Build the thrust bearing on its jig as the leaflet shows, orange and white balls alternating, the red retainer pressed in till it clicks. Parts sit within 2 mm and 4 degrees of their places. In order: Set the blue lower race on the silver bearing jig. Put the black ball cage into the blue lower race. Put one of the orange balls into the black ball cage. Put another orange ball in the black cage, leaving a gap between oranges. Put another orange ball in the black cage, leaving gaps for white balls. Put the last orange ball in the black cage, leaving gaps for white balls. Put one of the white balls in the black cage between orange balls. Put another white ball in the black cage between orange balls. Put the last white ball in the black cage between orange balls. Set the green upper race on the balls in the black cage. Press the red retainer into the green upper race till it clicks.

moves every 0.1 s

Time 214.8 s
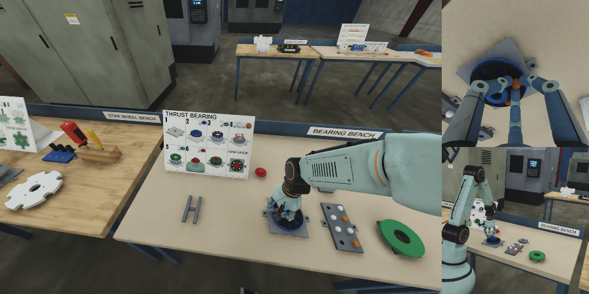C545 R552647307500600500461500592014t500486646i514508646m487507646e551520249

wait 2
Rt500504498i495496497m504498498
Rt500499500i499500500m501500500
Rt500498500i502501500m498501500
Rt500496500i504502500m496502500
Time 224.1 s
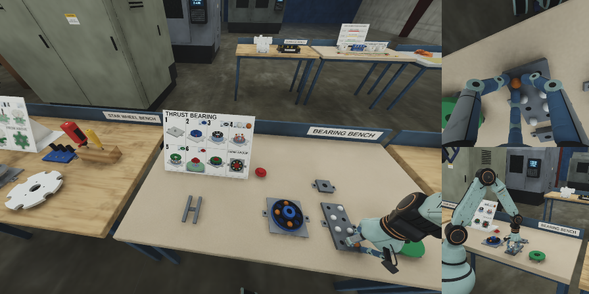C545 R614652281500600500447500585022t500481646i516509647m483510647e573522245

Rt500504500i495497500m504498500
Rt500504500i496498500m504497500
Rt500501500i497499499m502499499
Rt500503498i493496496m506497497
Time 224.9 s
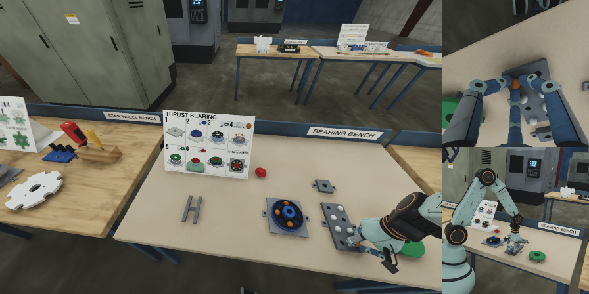C545 R614652281500600500447500585015t500484646i513507646m486507646e573522245

R498483502500499500500t500504498m506498497
R490475506500494500500
R481474510500489500500
R476482513500485500500
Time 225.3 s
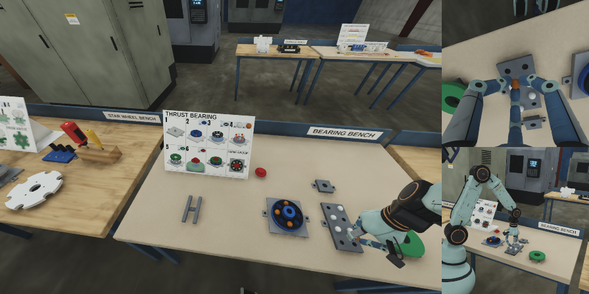C545 R609642284501600500437501578015t500485645i513507646m487507646e567518240

R475491515500483501500
R476496515500483501500
R476498513500482501500
R476498512500482500500
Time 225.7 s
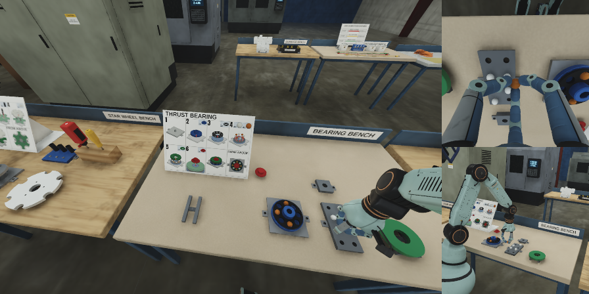C545 R598640290500600500419500559015t500485645i513507646m487507646e562517239

R478497512500483500500
R478497513500482501500
R477498513501482501500
R475498514501482500500
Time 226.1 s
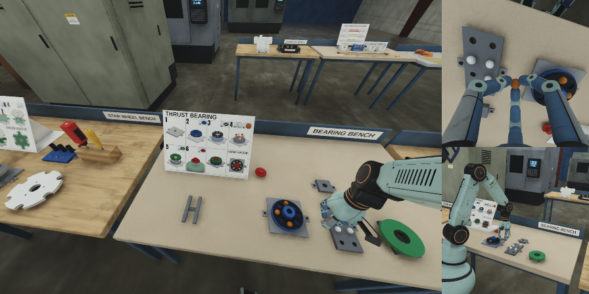C545 R588639295500600500406500535015t500485645i513507646m487507646e559517239

R473498515500483500500
R469500517500484501500
R467503519500485501500
R473512516500491500500
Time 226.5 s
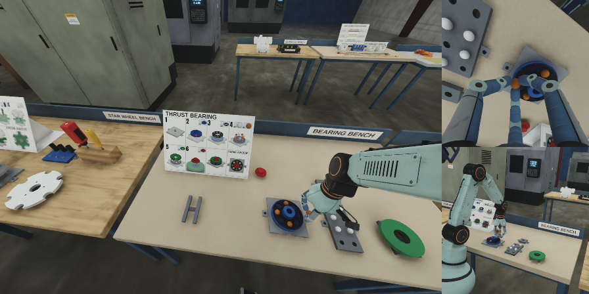C545 R575640303500600500401500513015t500485645i513507646m487507646e557517242

R482521510
R492521504
R498515501
R500507499
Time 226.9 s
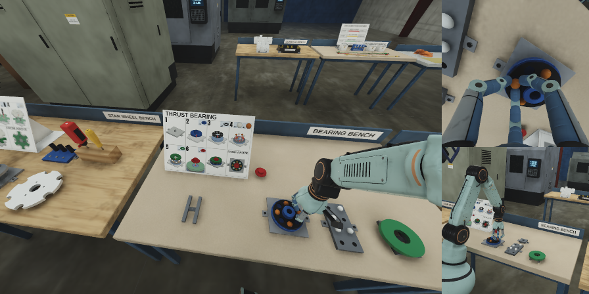C545 R571647304500600500401500512015t500485645i513507646m487507646e557520248

hold
R500500500
hold
Rt500503499i496497498m504498498
Rt500501499i498499499m502499499
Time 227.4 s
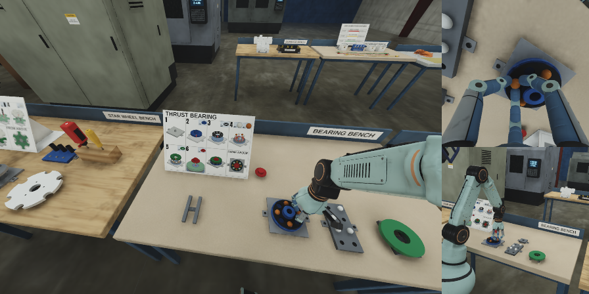C545 R571648304500600500401500512015t500485646i514507646m487507646e557520249

Rt500499500i501501500m499501500
Rt500497500i503502500m497502500
Rt500497500
hold
